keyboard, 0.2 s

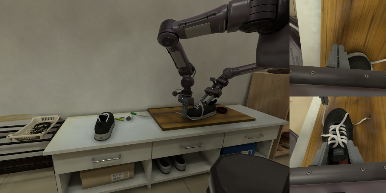R 444 276 965, -70 64 -33, -43 0 90, 41. L 263 330 833, 0 100 0, -28 0 96, 1. Base. Camera 808, 1 25 97, 100 -2 0

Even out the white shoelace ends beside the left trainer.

R> x1 L> a2 r34 s3 i1 q1 j2 x1
